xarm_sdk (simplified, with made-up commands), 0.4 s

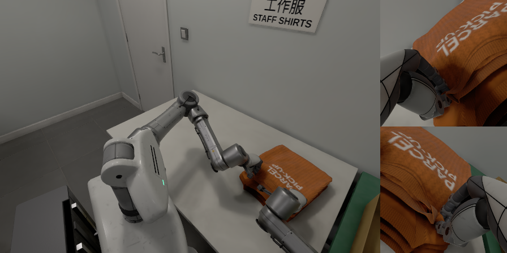R 578 -134 47, 10 0 -99, 99 0 10, 0, tips 18 48 131, 22 64 135, 7 61 134, -11 58 132. L 586 63 46, 10 0 -99, -99 0 -10, 0, tips 19 -49 130, 21 -64 135, 5 -60 134, -11 -58 132. Base. Camera 52 -257 792, 40 67 -63, 85 -53 -2
right.set_servo_cartesian([578.4, -133.8, 46.8, 174.2, 0.2, 89.9])
right.set_gripper_position(0)
right.move_thumb(18.4, 48.0, 130.8)
right.move_index(21.7, 63.6, 135.0)
right.move_middle(6.6, 60.7, 134.4)
right.move_ring(-11.5, 58.4, 131.6)
left.set_servo_cartesian([585.6, 62.6, 46.3, -174.2, -0.1, -90.2])
left.set_gripper_position(0)
left.move_thumb(18.6, -49.0, 130.4)
left.move_index(21.3, -63.8, 135.2)
left.move_middle(5.5, -60.3, 134.0)
left.move_ring(-11.1, -57.8, 131.5)
base.move(0.0, 0.0, 0.0)

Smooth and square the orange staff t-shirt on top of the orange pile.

right.set_servo_cartesian([578.6, -134.2, 65.9, 175.4, 0.1, 89.9])
right.move_thumb(21.4, 75.8, 115.6)
right.move_index(21.5, 40.9, 124.9)
right.move_middle(5.9, 49.9, 129.3)
right.move_ring(-11.4, 57.8, 131.3)
left.set_servo_cartesian([586.4, 62.7, 64.1, -175.6, 0.1, -90.0])
left.move_thumb(21.7, -76.3, 115.2)
left.move_index(21.3, -40.4, 125.0)
left.move_middle(5.5, -51.0, 129.5)
left.move_ring(-11.1, -57.2, 131.4)
